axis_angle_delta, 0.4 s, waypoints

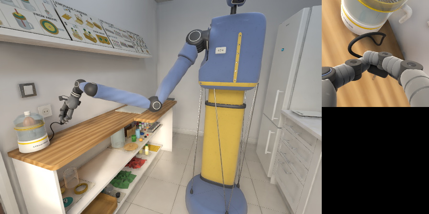R 698 -967 996, 31 -44 -85, -37 -87 31, 9, tips 0 -20 174, 15 -11 169, -15 34 180. Base. Camera 1275 28 1328, -87 -41 -26, -42 91 0

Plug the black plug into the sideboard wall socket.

position: -0.8 -1.6 1.9; rotation: -0.73 -0.04 0.68 27.4; gripper: 0.0; thumb: 0.0 2.6 -1.3; index: 0.0 -0.3 -0.2; middle: 0.0 -3.5 -1.2
base: 0.0 0.0 0.0
